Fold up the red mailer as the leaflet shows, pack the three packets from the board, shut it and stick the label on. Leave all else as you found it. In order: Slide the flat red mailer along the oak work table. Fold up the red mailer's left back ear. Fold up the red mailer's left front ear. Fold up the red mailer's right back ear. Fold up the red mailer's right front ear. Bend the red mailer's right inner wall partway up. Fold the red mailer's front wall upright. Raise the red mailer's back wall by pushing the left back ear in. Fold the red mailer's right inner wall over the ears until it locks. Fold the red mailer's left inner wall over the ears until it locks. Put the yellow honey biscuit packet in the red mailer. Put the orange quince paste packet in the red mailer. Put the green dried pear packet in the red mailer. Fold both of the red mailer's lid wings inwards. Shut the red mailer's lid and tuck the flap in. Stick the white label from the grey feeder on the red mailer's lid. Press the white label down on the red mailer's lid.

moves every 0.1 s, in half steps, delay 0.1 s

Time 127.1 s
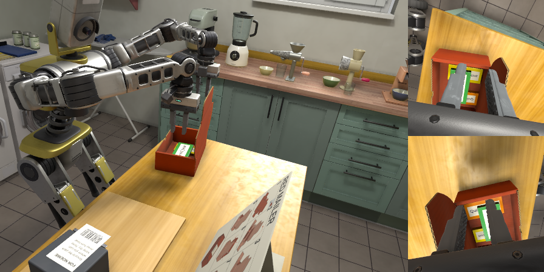C528 R495618469500600500402500520026e435576429 L513615545500600500597500477027e471566607

R571486487489500502500 L551504476509494499500
R546500495491500501500 L534504489507500498500
R522504499 L515500495
L504500499501500498500
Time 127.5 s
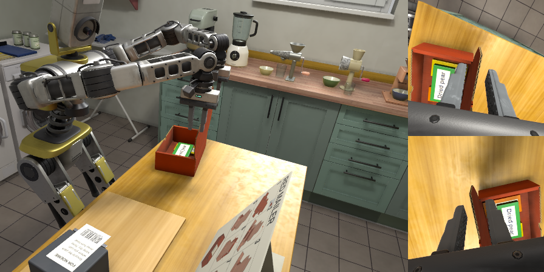C528 R507615467498600493402499519026e443574443 L522615540501600507598501481027e475566592

R502502501
hold
hold
hold
R503508499501500503500 L503508499501500503500
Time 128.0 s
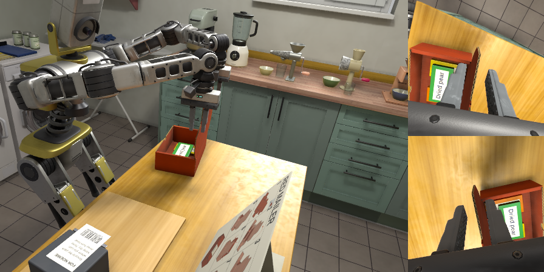C528 R508616467498600493402500519026e443574444 L522615540501600507598500481027e475566592

R503518499500500506492 L504518499501500504491
R503530499 L504530501501500504500
R501534498501500503496 L501534504501500503487
R498530495 L499530504
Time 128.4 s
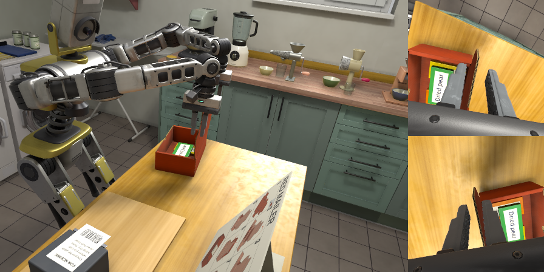C528 R508620467495600493402497519014e444576445 L523620540499600507598503481027e476567591

R499524496500500500486 L500522500500500500473
R500512500 L500512500
R499508502500502500500
R496508501500510500500 L496508501500490500500
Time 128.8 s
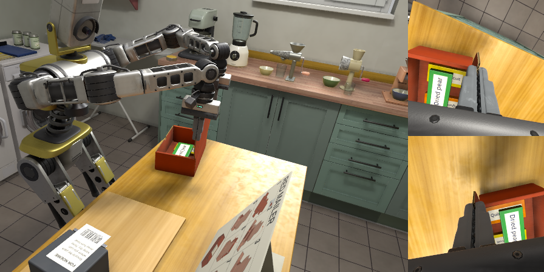C528 R508623466496600494402497520002e444578443 L522623541499600508598502481001e477569592

R491508501498522499500 L490508498498478499500
R484508503499538497500 L482508498499462497500e492488510
R479508505499552497500 L475508493499450497500
R479508505499560497500 L474508489499442497500
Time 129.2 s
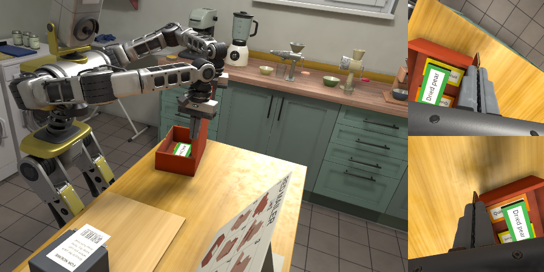C528 R505623467497600494408499539002e443578441 L520623541500600507600500502001e476568593

R480508508498562499500 L476508485500440500500
R483508511499562502500 L476508483499438502500
R484508514499562502500 L475508480499438502500
R486508514499562502500 L479508475499440502500
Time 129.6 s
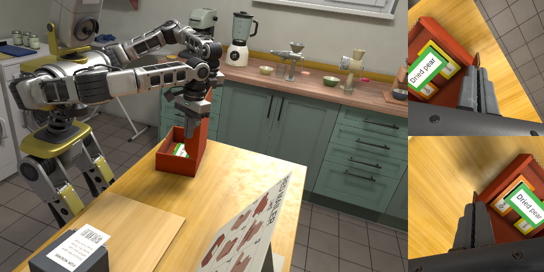C528 R501623469496600495433501574002e441577438 L514623539498600506590499544001e475565594

R488508515499562502500 L480508474499440502500e495484483
R492508516499564502500 L481508470499440502500
R495508519501564503500 L484508469499440502500
R497508520499562502500 L486508469499438502500
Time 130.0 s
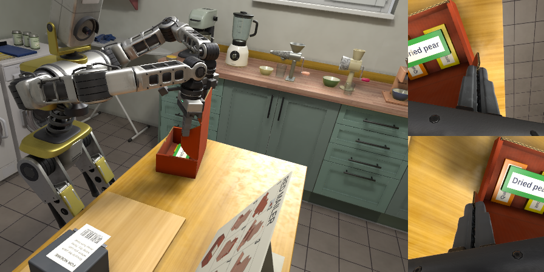C528 R498623472495600498473501596002e440576437 L510623534496600504562500579001e473562592

R497508520500560500500e498490506 L486510467498440499500
R491514518500558489500 L482514468495444490500
R484520515499552478500 L475520470492450480500
R475528510497536467500 L469528480491466467500
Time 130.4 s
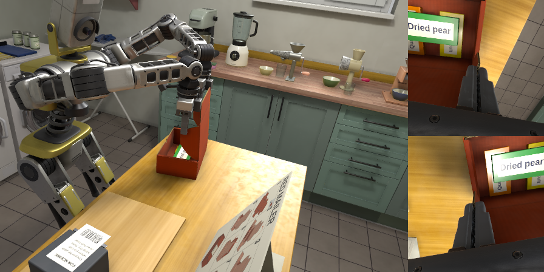C528 R497624477501600499515500599002e438573436 L507624528501600500523500597001e472559589

R470536506494518457500 L465536490490482458500e478476532
R465540502491506454500 L465542498489494454500e482486532
R468542499488500455500 L468544501491502454500e493498521
R472544496488496457500 L471548502493506455500e508512507
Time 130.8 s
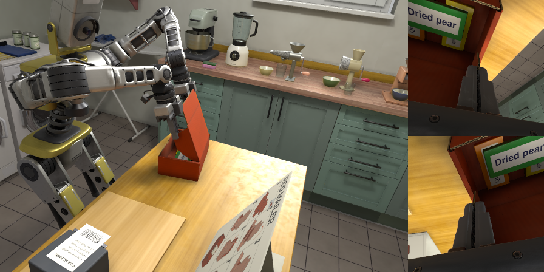C528 R491631478535593493526497596002e429570426 L500630526535594493512503599001e467554595

R474546495486496457500 L476550502495506456500e519520490
R479548493485496459500 L480552501497506454500e533534474
R484546492485494460500 L483550500499506457500e540542459
R489534494489496471500 L489540500497506467500e531536456
